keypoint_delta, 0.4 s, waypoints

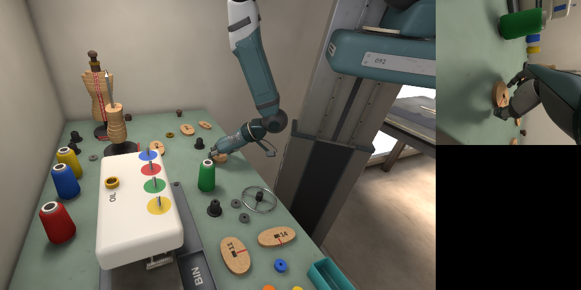R 41 456 646, -24 80 55, -92 0 -40, 38, tips 15 10 124, 15 83 125, 7 43 74. Base. Camera 478, 4 54 84, 100 -7 0

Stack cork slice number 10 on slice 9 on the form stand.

R500505501493502495507502501t500504500i500493500m500501500 B500500500
